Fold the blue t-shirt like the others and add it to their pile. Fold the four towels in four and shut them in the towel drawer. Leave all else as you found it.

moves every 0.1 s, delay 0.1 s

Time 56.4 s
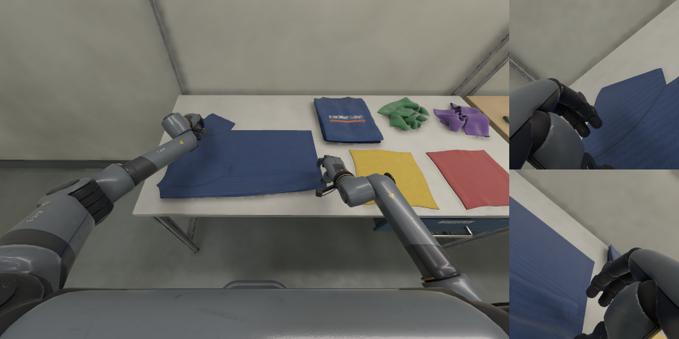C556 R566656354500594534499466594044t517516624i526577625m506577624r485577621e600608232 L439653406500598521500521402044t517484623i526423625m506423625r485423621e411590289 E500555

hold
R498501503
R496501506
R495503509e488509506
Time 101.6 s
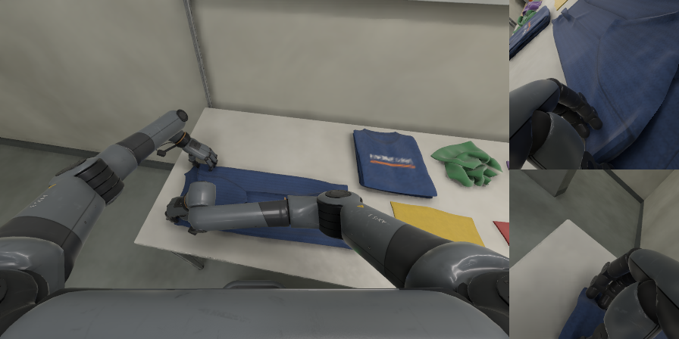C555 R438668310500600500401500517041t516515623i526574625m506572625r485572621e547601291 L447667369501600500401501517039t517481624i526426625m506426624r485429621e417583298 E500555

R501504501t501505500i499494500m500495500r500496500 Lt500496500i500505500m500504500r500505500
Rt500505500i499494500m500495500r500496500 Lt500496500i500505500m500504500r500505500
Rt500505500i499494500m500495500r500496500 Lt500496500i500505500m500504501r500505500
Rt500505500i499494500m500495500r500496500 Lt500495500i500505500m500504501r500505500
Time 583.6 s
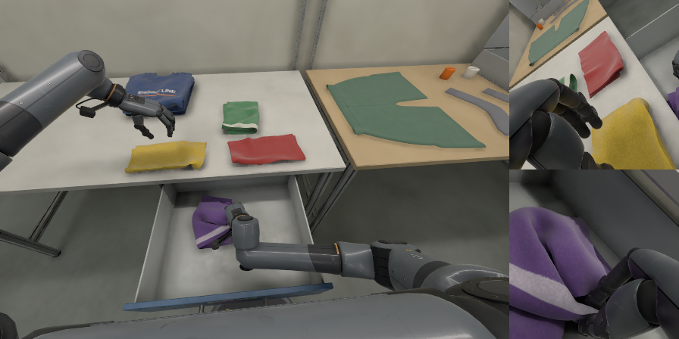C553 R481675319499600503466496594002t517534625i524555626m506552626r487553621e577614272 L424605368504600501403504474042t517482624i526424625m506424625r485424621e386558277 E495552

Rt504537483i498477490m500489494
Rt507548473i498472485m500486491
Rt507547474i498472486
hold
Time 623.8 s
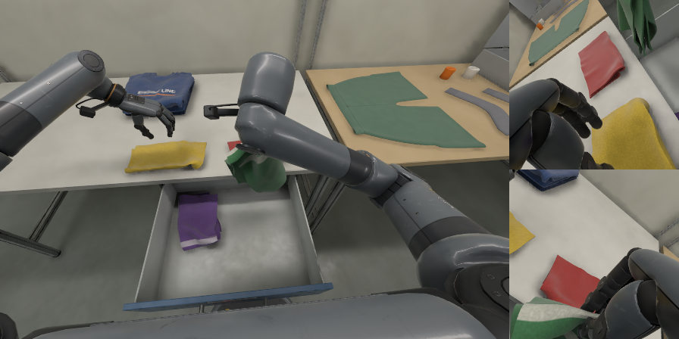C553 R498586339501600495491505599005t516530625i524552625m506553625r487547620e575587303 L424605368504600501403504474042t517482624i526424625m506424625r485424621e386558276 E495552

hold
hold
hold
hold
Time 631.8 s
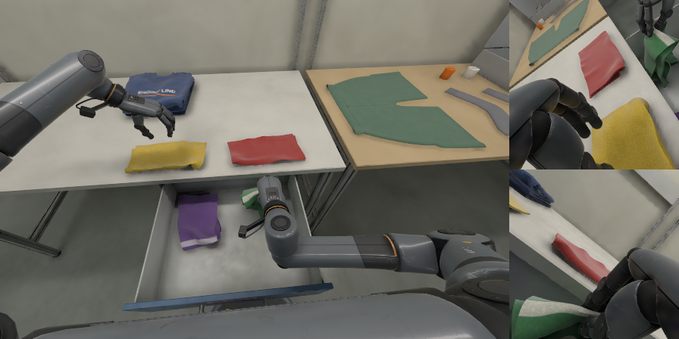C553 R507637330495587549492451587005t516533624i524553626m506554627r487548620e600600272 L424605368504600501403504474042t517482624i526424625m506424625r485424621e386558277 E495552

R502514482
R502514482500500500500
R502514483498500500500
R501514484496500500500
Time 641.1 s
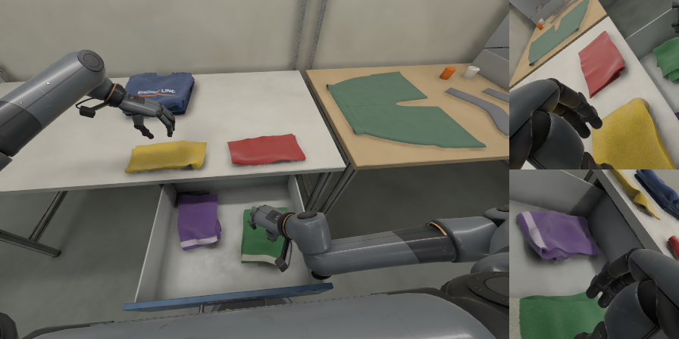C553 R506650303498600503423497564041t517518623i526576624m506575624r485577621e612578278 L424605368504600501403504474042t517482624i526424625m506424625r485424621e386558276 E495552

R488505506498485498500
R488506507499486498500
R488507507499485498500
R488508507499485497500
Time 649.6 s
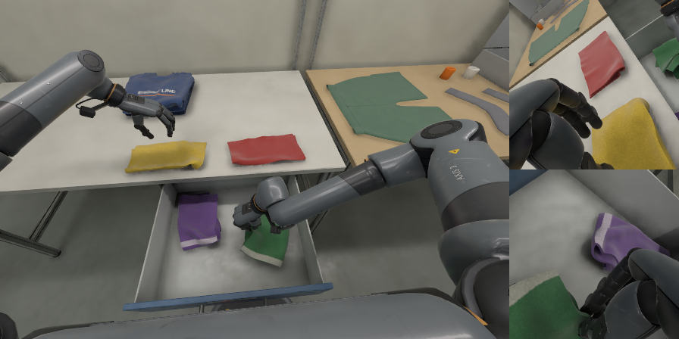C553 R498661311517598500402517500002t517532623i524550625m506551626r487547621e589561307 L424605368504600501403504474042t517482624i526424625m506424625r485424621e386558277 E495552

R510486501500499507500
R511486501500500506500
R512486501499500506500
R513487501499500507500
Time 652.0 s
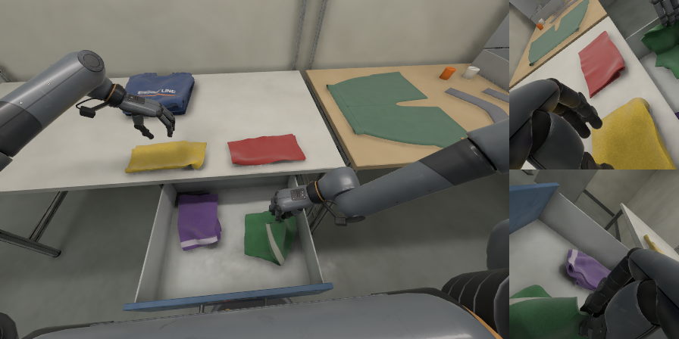C553 R521644313476597500403476500001t517533623i524550625m506552627r487547621e604532295 L424605368504600501403504474042t517482624i526424625m506424625r485424621e386558277 E495552

hold
hold
hold
hold
hold
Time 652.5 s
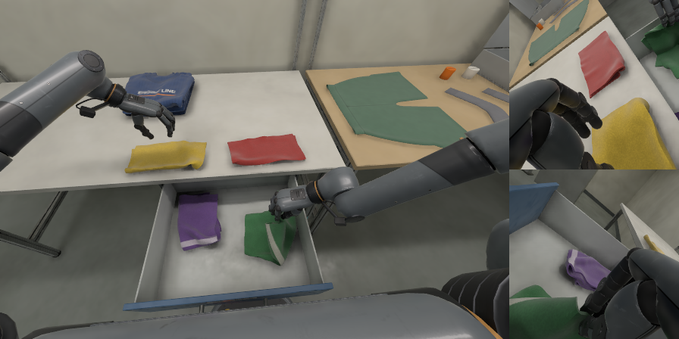C553 R520644313476597500403476500001t517533623i524550625m506552627r487547621e604532295 L424605368504600501403504474042t517482624i526424625m506424625r485424621e386558277 E495552

hold
hold
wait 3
R499497500
R498492499500500499500
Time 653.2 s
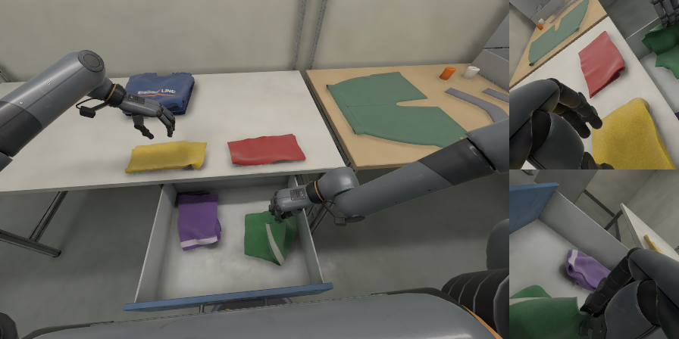C553 R520644313476597500403476500001t517533623i524550625m506552627r487547621e604532295 L424605368504600501403504474042t517482624i526424625m506424625r485424621e386558277 E495552

R497488499500500498500e503493495
R495484500501500497500
R493482500500499497500
R492480499500499496500
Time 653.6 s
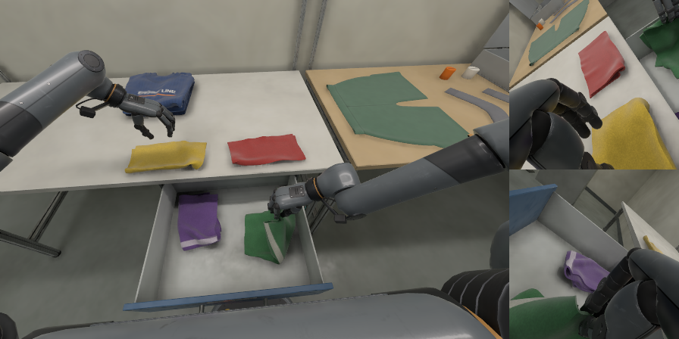C553 R518638313479598500402479499001t517533623i524550625m506552627r487547621e604527294 L423605368504600501403504474042t517482624i526424625m506424625r485424621e386558277 E495552

R491481500500499496500
R490481500500499496500
R490482499500499497500
R489483500500499497500e495487499
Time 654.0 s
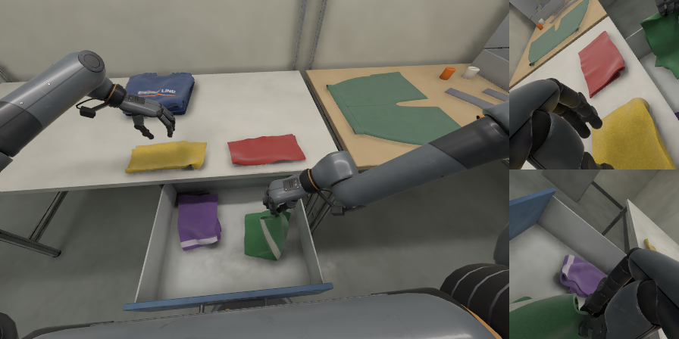C553 R515630313485599500401485498001t517533623i524550625m506552627r487547621e600519294 L424605368504600501403504474042t517482624i526424625m506424625r485424621e386558277 E495552

R488484500500499497500e495491500
R488483500500499497500e492489501
R487484500500499498500
R485485500500499498500
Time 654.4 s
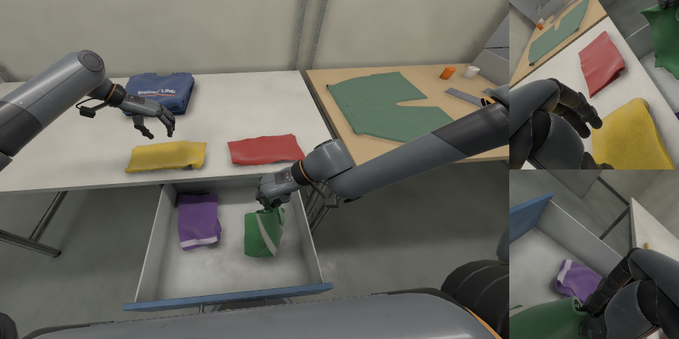C553 R510622313489599500401489497001t517533623i524550625m506552627r487547621e596514294 L423605368504600501403504474042t517482624i526424625m506424625r485424621e386558276 E495552

R484485500500499497500
R483484501
R483485501500500498500
R483486500500499497500
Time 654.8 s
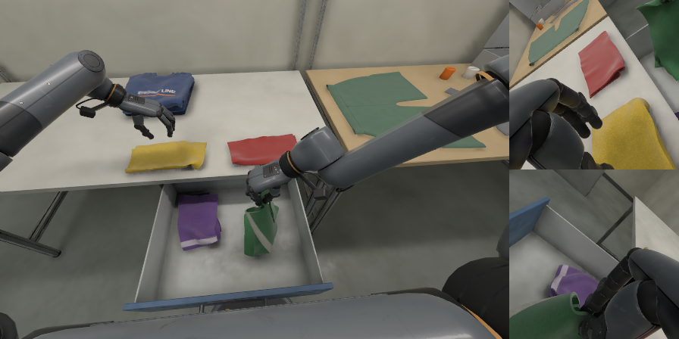C553 R503616314493600500400493496001t517533623i524550625m506552627r487547621e588507296 L424605368504600501403504474042t517482624i526424625m506424625r485424621e386558277 E495552

R483487500500499497500
R483487500500499498500
R483488501500499499500
R483488500500499499500
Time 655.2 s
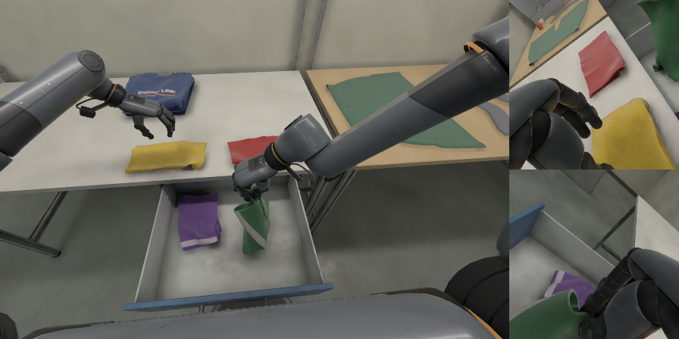C553 R495610314497600500400497494001t517533623i524550625m506551627r487547621e579500296 L424605368504600501403504474042t517482624i526424625m506424625r485424621e386558277 E495552

R483488500500499499500
R482489500500499499500
R481490500500499499500
R482490500500498499500
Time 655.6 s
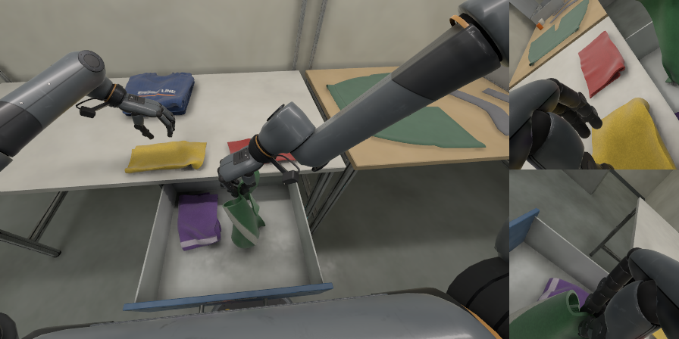C553 R487605314498600500400498493002t517533623i524550625m506551627r487547621e569495295 L424605368504600501403504474042t517482624i526424625m506424625r485424621e386558277 E495552

R483490500
R484492499501499499500
R488494500
R492496500
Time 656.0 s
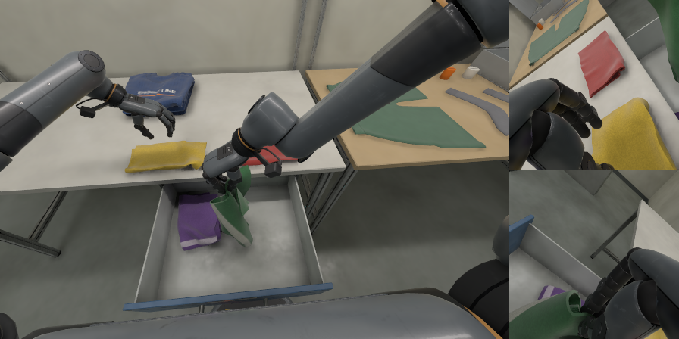C553 R480601314500600501400500491002t518533623i524550625m506551626r487547621e562491294 L424605368504600501403504474042t517482624i526424625m506424625r485424621e386558277 E495552

R496498500
R499499500
hold
hold
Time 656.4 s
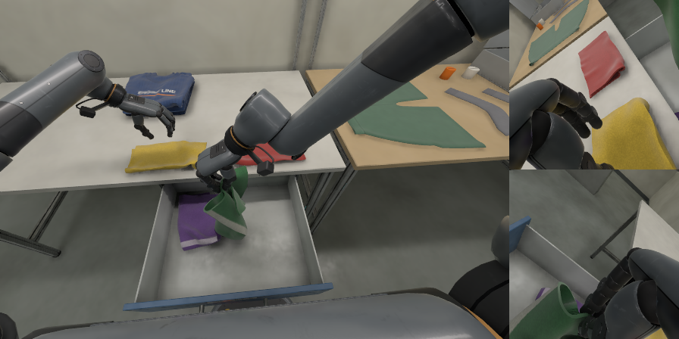C553 R479601314500600501400500491002t518532623i524550625m506551626r487547621e561491294 L424605368504600501403504474042t517482624i526424625m506424625r485424621e386558276 E495552

hold
hold
hold
R501499500
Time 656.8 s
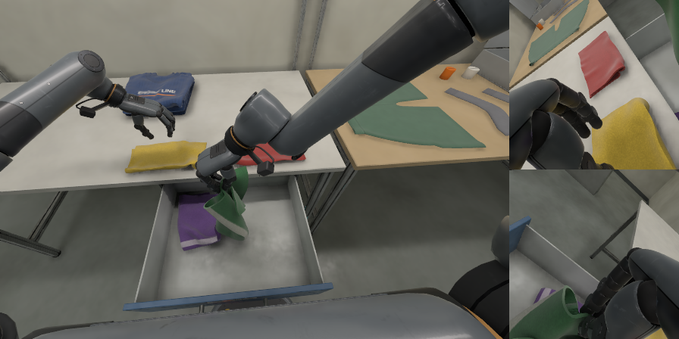C553 R479601314500600501400500491002t518532623i524550625m506551626r487547621e561491294 L424605368504600501403504474042t517482624i526424625m506424625r485424621e386558277 E495552

hold
hold
hold
hold
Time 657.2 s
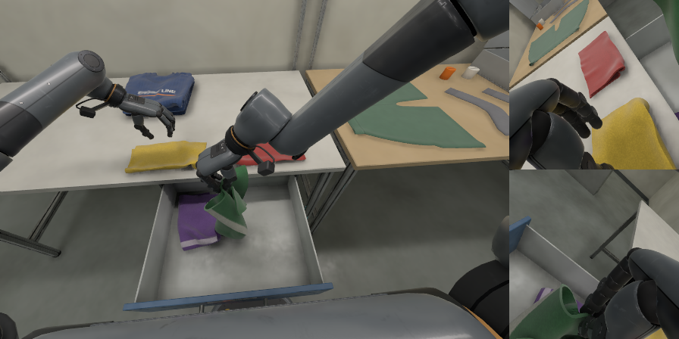C553 R479600314500600501400500491002t518533623i524550625m506551626r487547621e561491294 L424605368504600501403504474042t517482624i526424625m506424625r485424621e386558277 E495552

hold
hold
hold
hold
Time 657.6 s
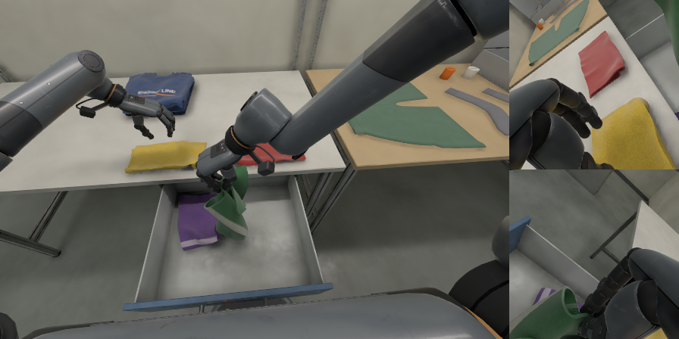C553 R479600314500600501400500491001t518533623i524550625m506551626r487547621e561491294 L424605368504600501403504474042t517482624i526424625m506424625r485424621e386558277 E495552

hold
hold
hold
hold
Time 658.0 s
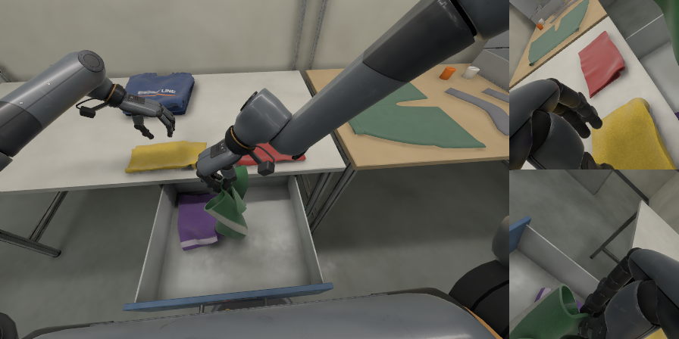C553 R479600314500600501400500491001t518533623i524550625m506551626r487547621e561491294 L424605368504600501403504474042t517482624i526424625m506424625r485424621e386558277 E495552

hold
hold
hold
hold
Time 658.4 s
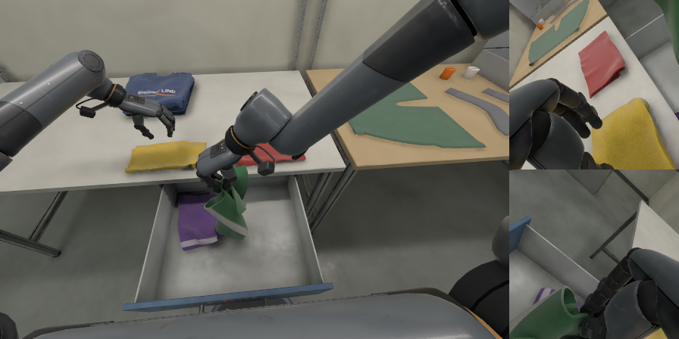C553 R479600314500600501400500491001t518533623i524550625m506551626r487547621e561491294 L424605368504600501403504474042t517482624i526424625m506424625r485424621e386558277 E495552

hold
hold
R504499500
R508499500499500499500
R513498500
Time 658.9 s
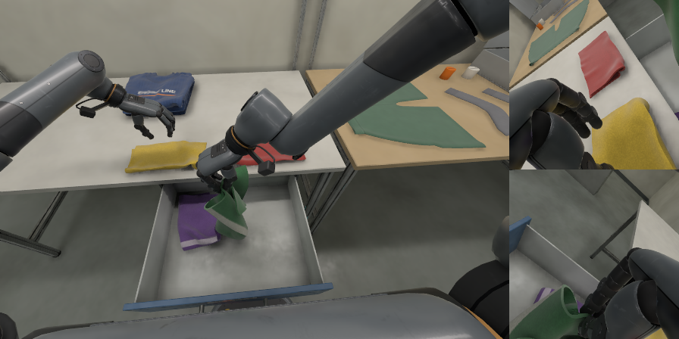C553 R480600314500600501400500491002t518533623i524550625m506551626r487547621e562490293 L424605368504600501403504474042t517482624i526424625m506424625r485424621e386558277 E495552

R517498500500499499500
R519498500500499499500
R521498501500500498500e521504497
R522499501e533513502
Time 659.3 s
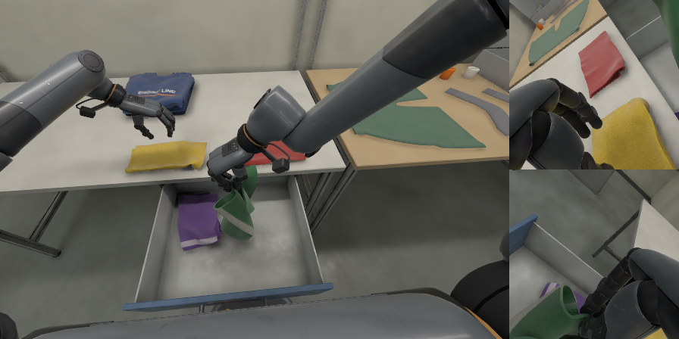C553 R487599314501600500400501491002t518532623i524550625m506551626r487547621e568490290 L424605368504600501403504474042t517482624i526424625m506424625r485424621e386558277 E495552

R523500502e533514502
R523499502499500498500e529512499
R522499501e526511497
R522500502500500497500e523510495
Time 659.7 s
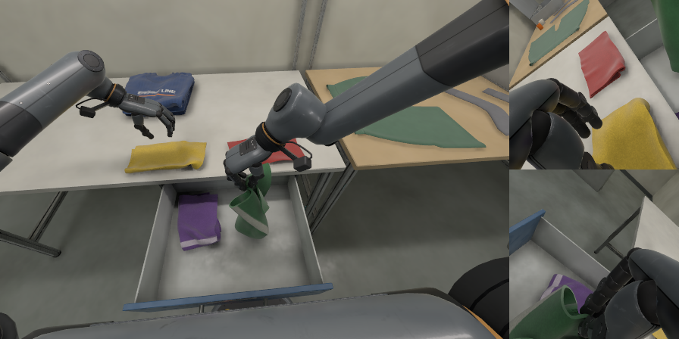C553 R497599315503600500400503491002t518532623i524550625m506551626r487547621e582496290 L423605368504600501403504474042t517482624i526424625m506424625r485424621e386558276 E495552

R523500502500500496500e521508494
R526501502500500496500e520508492
R527501502500499495500e520508491
R527502501500499494500e518508491
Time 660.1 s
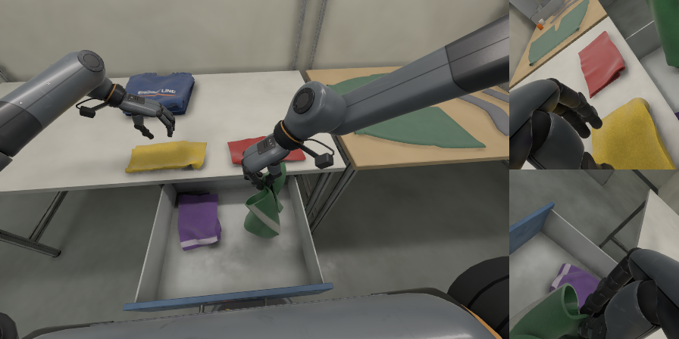C553 R508600316507600500401507491002t518532623i524550625m506551626r487547621e592500287 L424605368504600501403504474042t517482624i526424625m506424625r485424621e386558277 E495552

R525503501500500494500e516507492
R520503501500500495500e511505494
R515504501501500495500e504501497
R507506501501500493500e493496504
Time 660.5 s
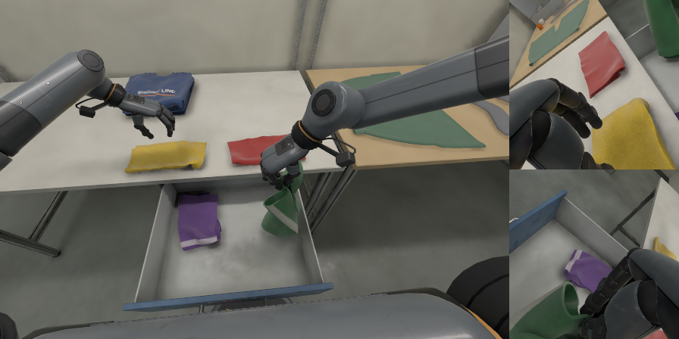C553 R518601316514599501401514491002t518532623i524550625m506551626r487547621e597502284 L423605368504600501403504474042t517482624i526424625m506424625r485424621e386558277 E495552

R499508500501500491500e483493511
R493512499501500490500e474492516
R488515499501499489500e468493520
R486516498501499489500e465496521
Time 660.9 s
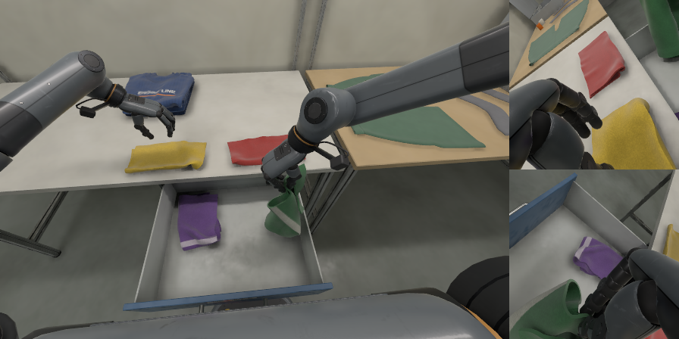C553 R518606316528596502404528491002t517532623i524550625m506551626r487547621e587499290 L424605368504600501403504474042t517482624i526424625m506424625r485424621e386558277 E495552

R486516498501500490500e466498520
R486516498501500492500e470502518
R485515498501500495500e474505516
R484514498500500495500e475507515
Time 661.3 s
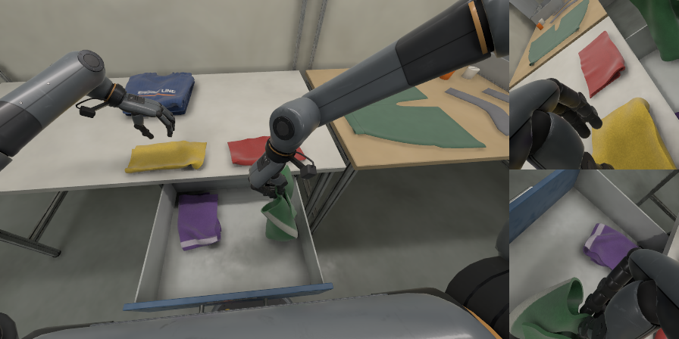C553 R512612315541591503409541491001t517532623i524550625m506550626r487547621e574500298 L424605368504600501403504474042t517482624i526424625m506424625r485424621e386558277 E495552

R482513498500500495500e471505513
R481514497501500495500e467503511
R481514497501500495500e466503509
R481514498501500495500e466505507
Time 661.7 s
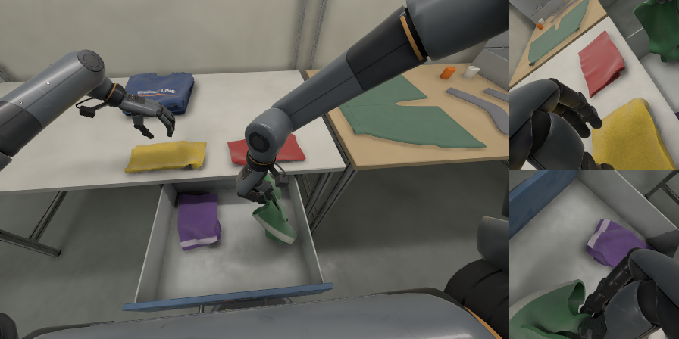C553 R505619315548588504413548492001t517532623i524549625m506550626r487547621e559502304 L424605368504600501403504474042t517482624i526424625m506424625r485424621e386558276 E495552

R481514498501500496500e467506506
R482514498500499497500e471507505
R482514498500499497500e474509504
R483514498
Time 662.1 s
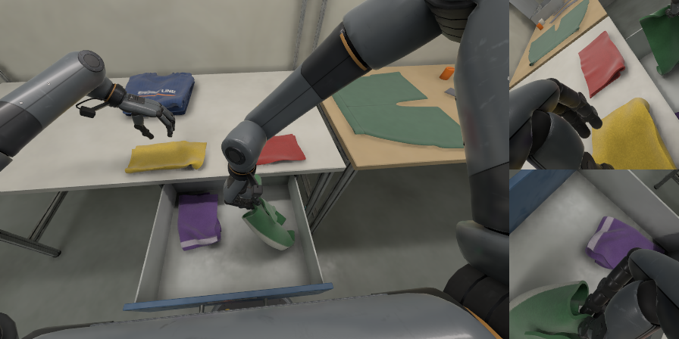C553 R497625314553584504416554491001t517532623i524549625m506550626r487547621e546506306 L424605368504600501403504474042t517482624i526424625m506424625r485424621e386558277 E495552

R483513497501500499500
R483513497501500499500
R483513498500500499500
R483514498500500499500
